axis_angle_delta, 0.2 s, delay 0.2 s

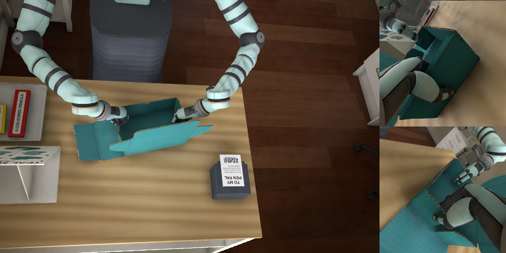R 529 -47 58, 10 5 -99, -21 98 3, 0, tips 14 32 104, 18 42 105, 7 42 104. L 513 178 26, 12 -2 -99, -7 100 -3, 4, tips 14 -29 103, 19 -46 105, 5 -45 103. Base. Camera 1066 -64 1221, -40 21 -89, 7 98 19

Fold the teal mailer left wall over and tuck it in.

right position: 0.5 0.3 -0.7; rotation: -1.00 -0.09 0.00 1.9; thumb: 0.3 2.6 -1.3; index: -0.3 -1.8 -0.9; middle: -0.2 -0.8 -0.4
left position: 0.0 0.1 -0.2; rotation: 0.74 0.25 -0.62 0.2; gripper: 0.0; thumb: 0.0 -1.7 -0.6; index: -0.2 1.3 -0.6; middle: 0.0 0.4 -0.2
base: 0.0 0.0 0.0
